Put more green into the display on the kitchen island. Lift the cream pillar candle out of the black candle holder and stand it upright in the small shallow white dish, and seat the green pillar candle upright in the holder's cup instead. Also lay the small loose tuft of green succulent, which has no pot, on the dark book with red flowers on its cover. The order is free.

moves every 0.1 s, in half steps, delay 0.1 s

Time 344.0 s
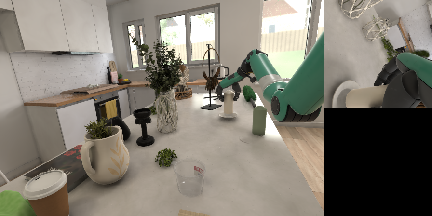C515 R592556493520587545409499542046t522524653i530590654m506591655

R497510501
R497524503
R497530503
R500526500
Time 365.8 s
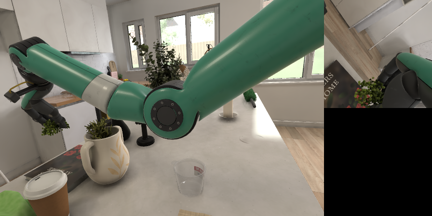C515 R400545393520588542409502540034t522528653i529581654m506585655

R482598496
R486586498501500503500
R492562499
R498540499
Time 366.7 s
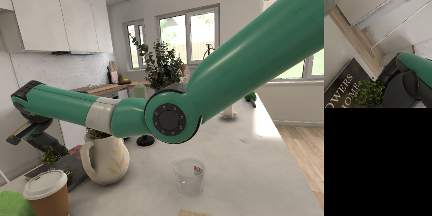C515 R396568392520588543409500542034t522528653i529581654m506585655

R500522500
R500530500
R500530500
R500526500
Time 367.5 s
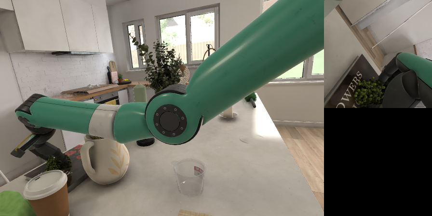C515 R396577392520588543409500542034t522528653i529581654m506585655

Rt499511498i500497499m501495499
Rt500504500i500499500m500498500
Rt500499500i500501500m500501500
Rt500499500i500501500
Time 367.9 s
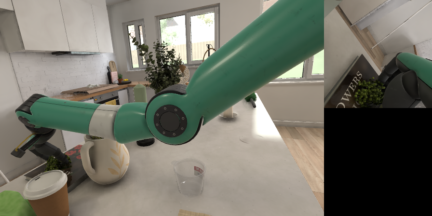C515 R396577392520588543409500542036t521527654i529582654m506585655

Rt500498500i500502500m500502500
Rt500498500i500503500m500502500
Rt500495499i500508500m500507499
Rt500490499i500513500m500511499
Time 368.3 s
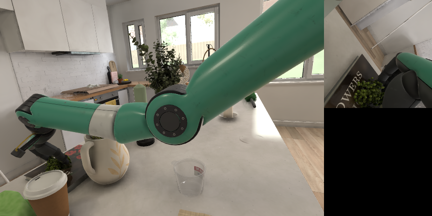C515 R396577392520588543409500542041t521525654i529584654m506587655

Rt500486500i501517501m500515500
Rt500486500i501517500m500515500
Rt500492500
hold
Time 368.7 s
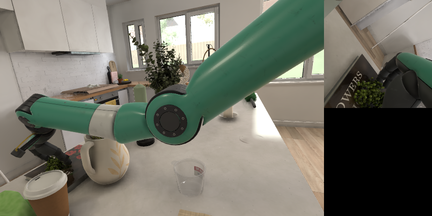C515 R396577392520588543409500542073t521510653i530603655m506604654

Ri500502500
hold
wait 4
R500486500t500495500i500505500m500505500
R500466500t500490500i500510500m500510500
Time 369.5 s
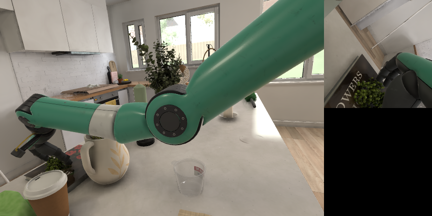C515 R396576392520588543409500542078t521509653i530607655m506607654

R501444498t500486500i500511500m500515500
R499426496t500488500i500510500
R499412485i500507500
R498408472
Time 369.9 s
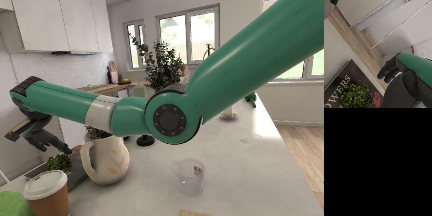C515 R396563391519588543409500542107t521494653i530620655m506622654

R498416466
R496430465
R497450470
R499468479
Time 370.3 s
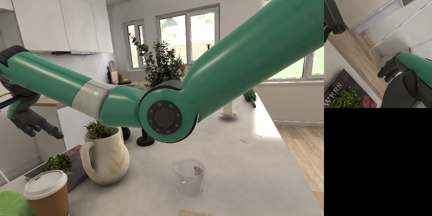C515 R395546384519588543409499542110t521493653i530623655m506623654

R499484491
R499494497
hold
hold
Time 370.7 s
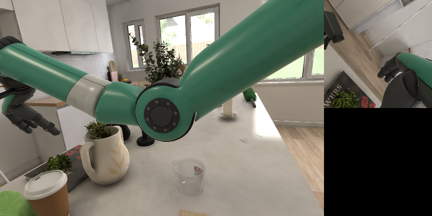C515 R395543382520588543409500542110t521493653i530623655m506623654

hold
hold
hold
hold
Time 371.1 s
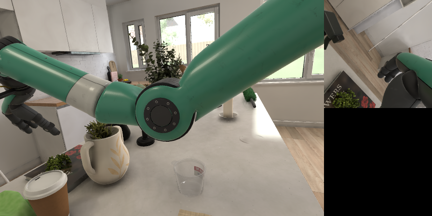C515 R395543382520588543409500542110t521493653i530623655m506623654

hold
hold
hold
hold
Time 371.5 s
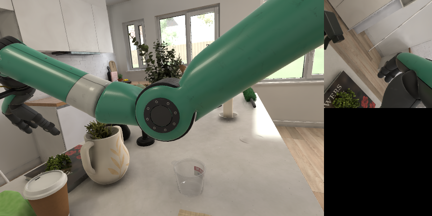C515 R395543382520588543409500542110t521493653i530623655m506623654

done
